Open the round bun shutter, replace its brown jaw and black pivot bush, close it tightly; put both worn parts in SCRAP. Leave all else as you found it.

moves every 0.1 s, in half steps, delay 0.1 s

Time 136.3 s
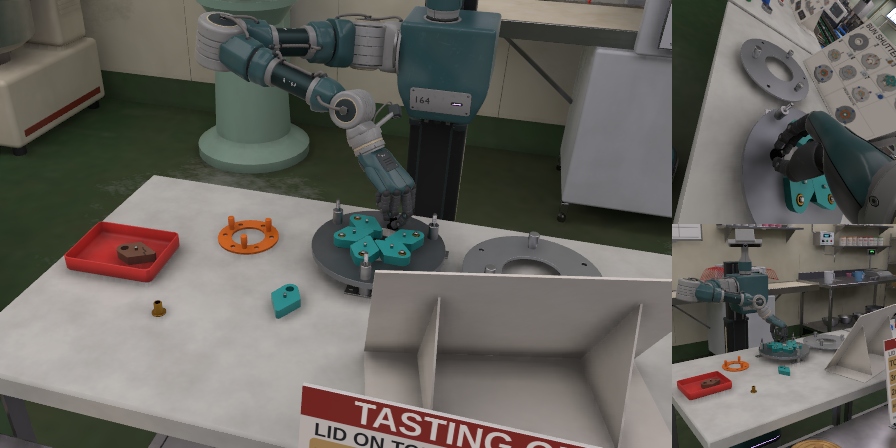C532 R530666523500600500569500428009t515535625i524559626m506559626r490540566l479539560e445599580

Rt500503499i499498499m500498499
Rt500508497i498497498m500497497r500500498l500500499
Rt501512495i498496497m500495496r500500497l501500497
R502496502i499494497r500500497
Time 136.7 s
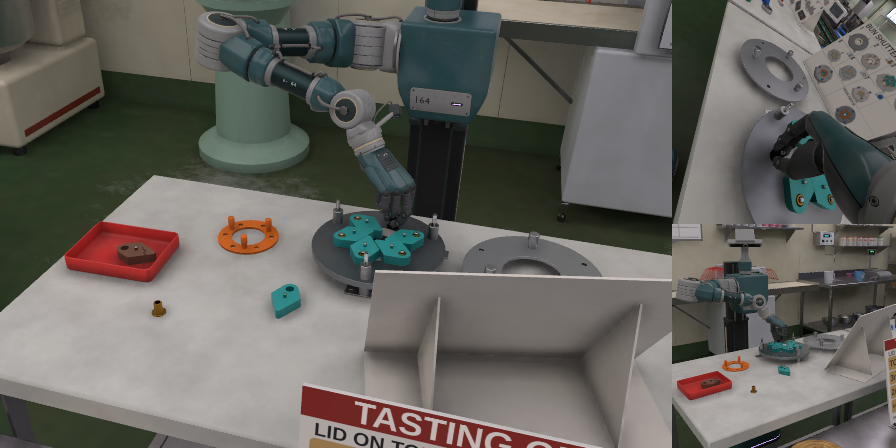C532 R531666523500600500569500428006t515536625i524556626m506557626r490540566l479539560e445599580

R502488502r500500497l501501497
R502478502r500500497
R504468501r500500497l500500498
R498456500500502500500m499495498r500500497l500500498
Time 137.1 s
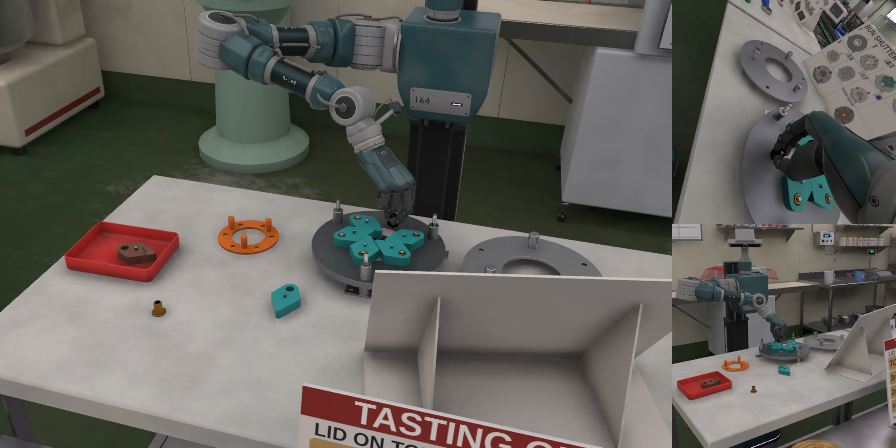C532 R530664523500600500569501428004t516537624i524556625m507557625r490540562l479540556e445598581

R486442498500508500500e494470525
R461438496500514500500r500501497l500501498
R432446493500518500500
R407464491500522500500
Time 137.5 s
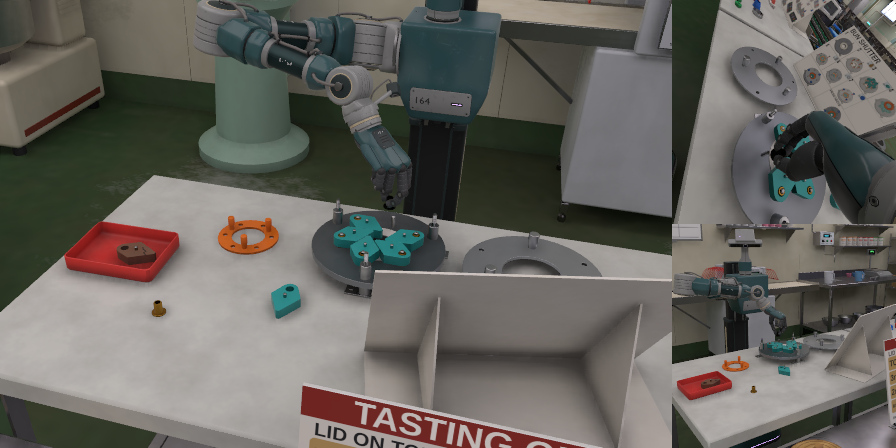C532 R527653522500600500565500424004t516537624i524556625m506557625r490540559l479540553e444593586

R395478489500524502500r499501499l500501498
R393490490500524502500e478518571
R393496490500524502500e481518568
R393500490500524500500r500502499e486522561
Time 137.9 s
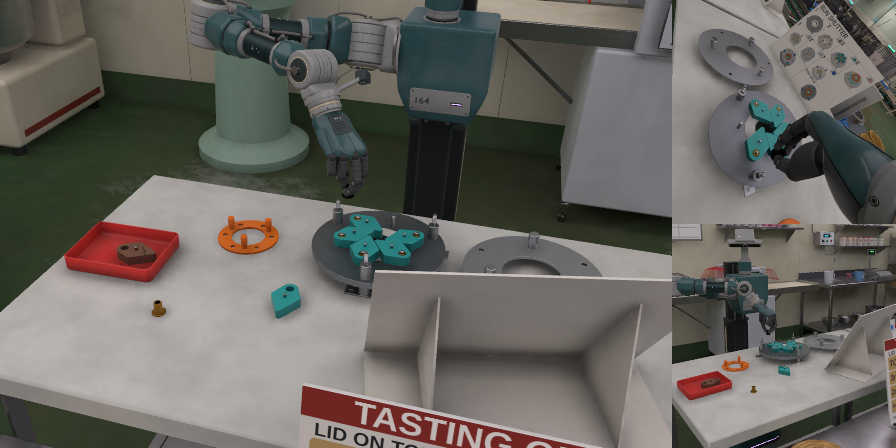C532 R505648520500600500552500415004t516537624i524556625m506557625r490541557l478541551e438596601

R391504490500524500500e489520557
R391506490500524502500
R393508490498524502500
R393512490500524502500
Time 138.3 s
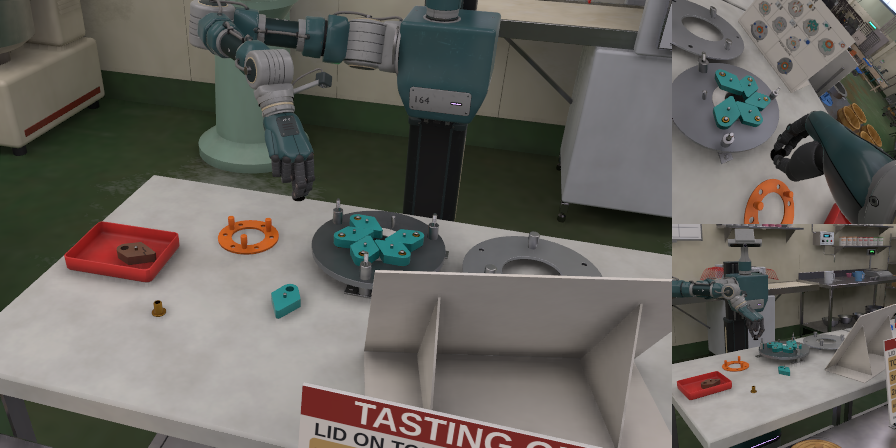C532 R482648518500600500536500407004t516537624i524556625m506557625r490543556l478541551e436600613

R393512490500524502500
R393514490500522502500
R393514492498522502500
R393514492498524502500
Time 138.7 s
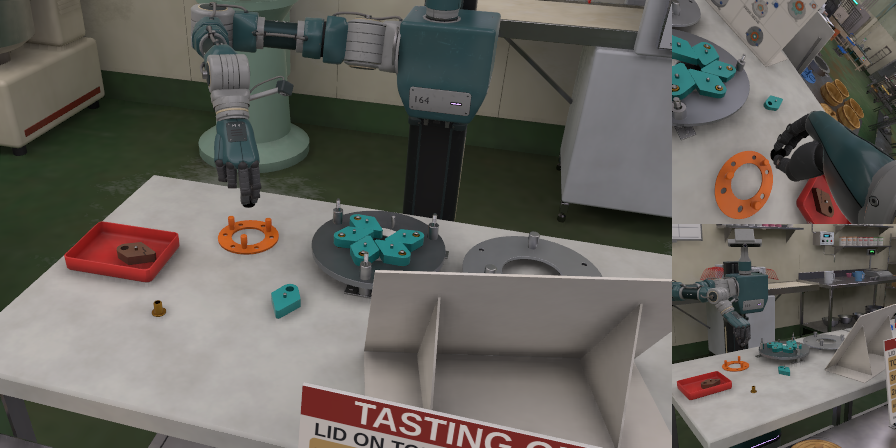C532 R459651516500600501520501402004t516537624i524556625m506557625r490543556l478541551e435603618

R393516490500524502500e500500502
R393518490500524500500e501496494
R395516489498524500500
R393518492498524502500
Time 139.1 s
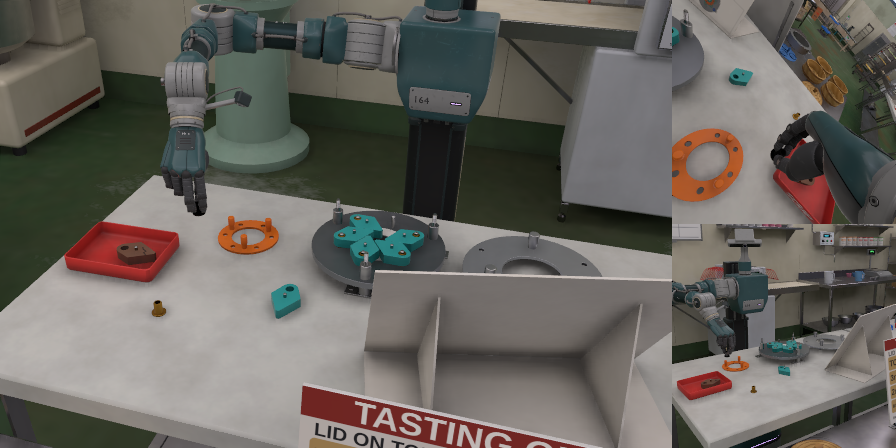C532 R437655514501600501504501400004t516537624i524556625m506557625r490543556l478541551e435604619

R395518491500524502500
R397520491500524502500
R399520491498522502500
R410518493498520502500
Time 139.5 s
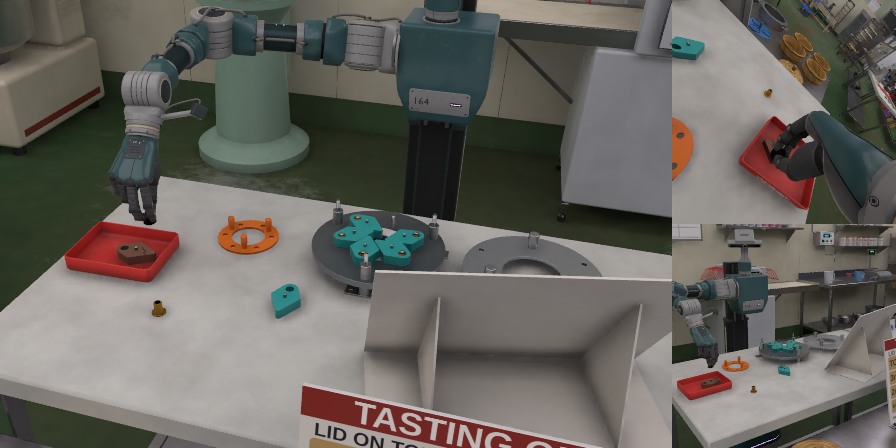C532 R414659512501600501486501401004t516537624i524556625m506557625r490543556l478541551e435605615

R426514494500518502500
R442510494500514502500e504502463
R453510496498508502500e505498469
R467506499498504502500e502504475
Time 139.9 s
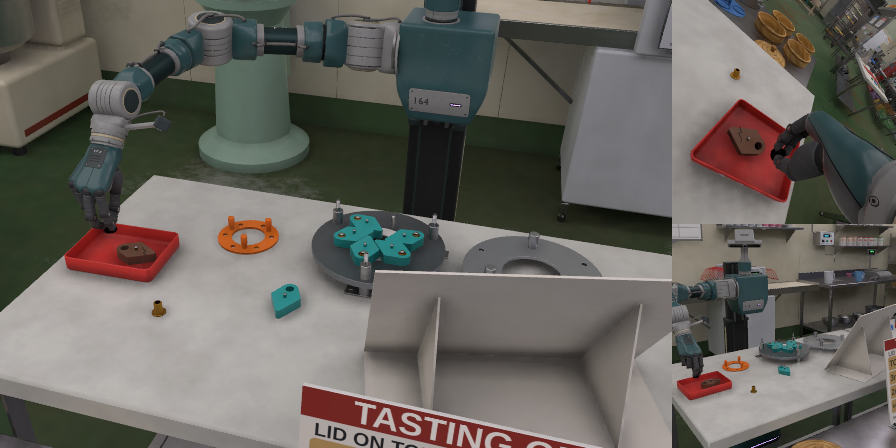C532 R397663510500600501474501403004t516537624i524556625m506557625r490543556l478541551e436606608

R486500500e502504486
R498498502
hold
hold
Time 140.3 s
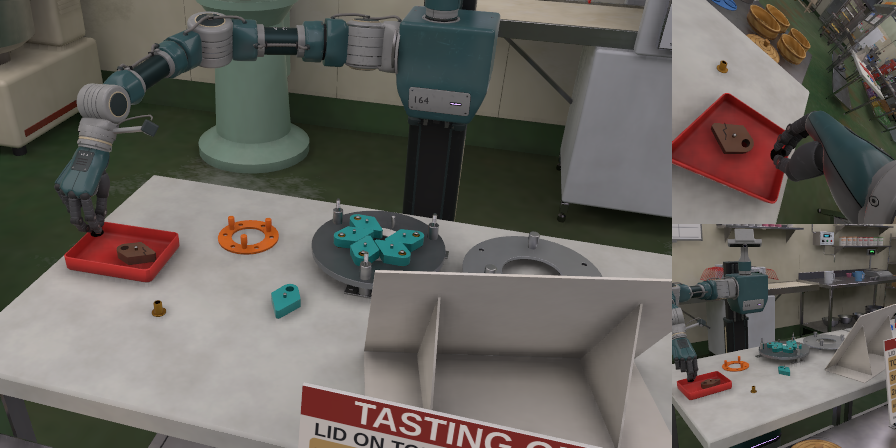C532 R392664510500600500472500404004t516537624i524556625m506557625r490543556l478541551e436606605

R504498501t500510497
hold
hold
R504496501
hold
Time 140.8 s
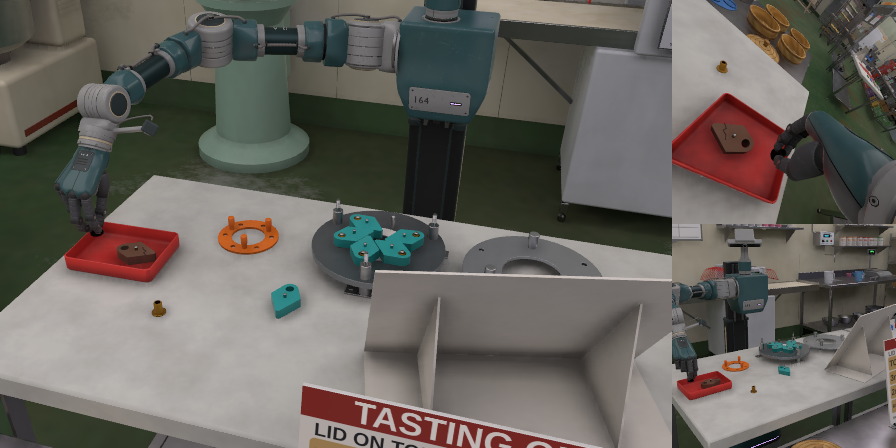C532 R392664510500600500472500404004t515537624i524556625m506557625r490543556l478541551e436606605

hold
R504498501
R504500501
R506510499
R508520497
R506528497
R506530499
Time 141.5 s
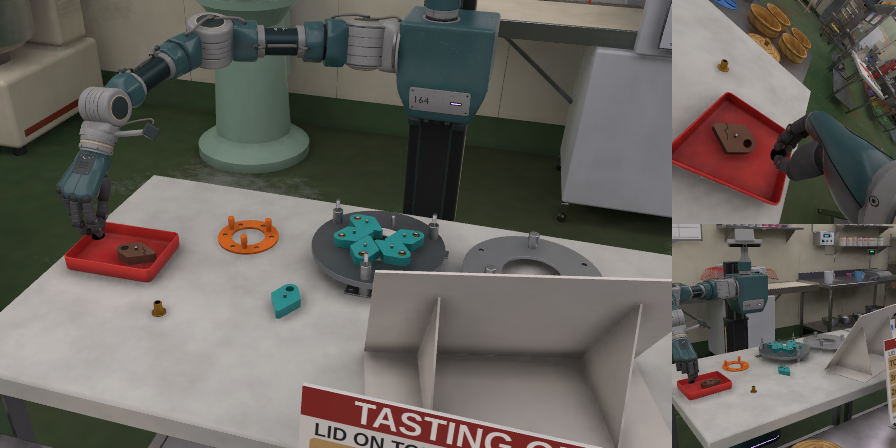C532 R393666509500600500472500404004t515537624i524556625m506557625r490543556l478541551e436606605

R504528501
R504522501
R504518501
R504514501
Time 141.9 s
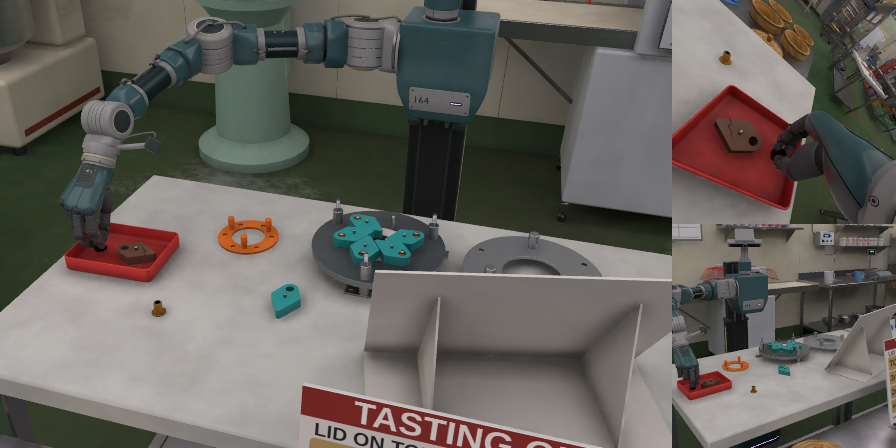C532 R393672509500600500472500404004t515537624i524556625m506557625r490543556l478541551e436608604

R502508502
hold
hold
R503500504t500505498i499497499m500497499
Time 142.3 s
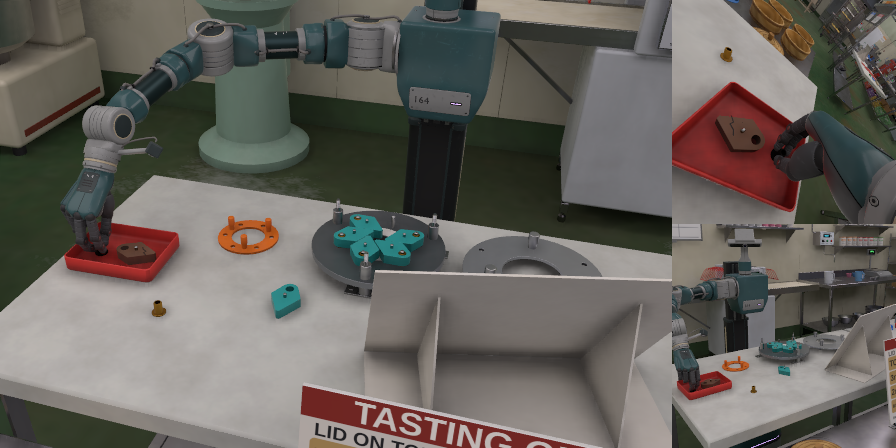C532 R393674509500600500472500404005t515537624i524556625m506557625r490543556l478541551e436609603

Rt500501500i500500501m500500501
R503498504t500499500i500501500m500501500
R503496504t500499500i500502500m500502500
R502488502t500498500i500502499m500502499
R504476501t500497500i500503500m500503500
R504464501500500500500t500492500i500509500m500508500r500498503l500500502
R506458501t500492500i500509500m500508500r500497504l500499503
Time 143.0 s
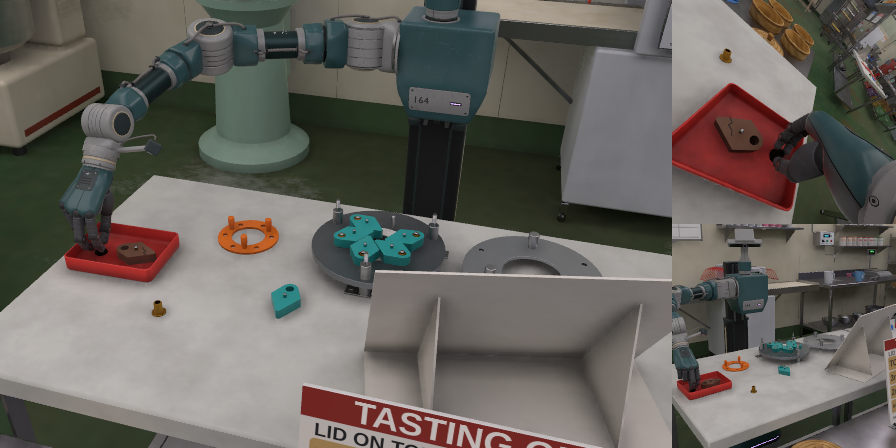C532 R393673509500600500472500404009t515534624i524559625m506559625r490543556l478541551e436609604

R514450489500504500500r500498506l501498506
R526446473500508500500t500497500i499503500l500499503
R546456450500510500500e510472466
R562474433500512500500r500500502l500500502
